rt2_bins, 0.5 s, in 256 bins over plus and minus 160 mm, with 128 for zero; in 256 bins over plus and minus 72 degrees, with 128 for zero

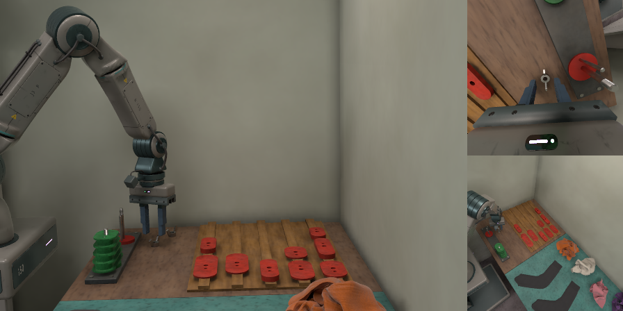R 423 206 45, -1 0 -100, -93 38 1, 36. Base. Camera 648 -1321 478, -1 99 -16, 100 0 -3

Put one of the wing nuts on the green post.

0 128 129 125 128 128 129 171 128 128 128
